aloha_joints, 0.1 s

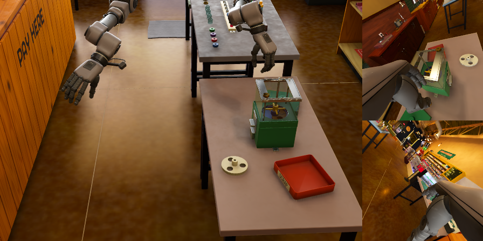R joints 25 6 67 156 37 -161, 685 -275 284, 31 -29 -90, 92 -15 37, 96, tips 15 -12 123, 26 105 124, 5 106 125, -16 106 122, -40 102 103. L joints -26 -1 121 -25 -74 60, 298 328 271, 2 -13 -99, -55 -83 10, 30, tips 14 -24 124, 22 -69 125, 5 -70 125, -11 -40 66, -27 -38 59. Torso joints 672. Base. Camera 1967 384 1179, -79 -18 -58, -22 98 -1
[-0.455, -0.023, 2.111, -0.440, -1.284, 1.047, 0.32, 0.014, -0.024, 0.124, 0.022, -0.069, 0.125, 0.005, -0.070, 0.125, -0.011, -0.040, 0.066, -0.027, -0.038, 0.059, 0.436, 0.098, 1.163, 2.722, 0.644, -2.807, 1.00, 0.015, -0.012, 0.123, 0.026, 0.105, 0.124, 0.005, 0.106, 0.125, -0.016, 0.106, 0.122, -0.040, 0.102, 0.103, 0.672, 0.000, 0.000, 0.000]

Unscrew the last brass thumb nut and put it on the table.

[-0.462, -0.028, 2.172, -0.300, -1.154, 0.709, 0.32, 0.015, -0.024, 0.124, 0.023, -0.069, 0.125, 0.005, -0.070, 0.125, -0.011, -0.040, 0.065, -0.027, -0.038, 0.059, 0.436, 0.097, 1.163, 2.723, 0.644, -2.807, 1.00, 0.015, -0.012, 0.123, 0.026, 0.105, 0.124, 0.005, 0.106, 0.125, -0.016, 0.106, 0.122, -0.040, 0.102, 0.103, 0.672, 0.000, 0.000, 0.000]
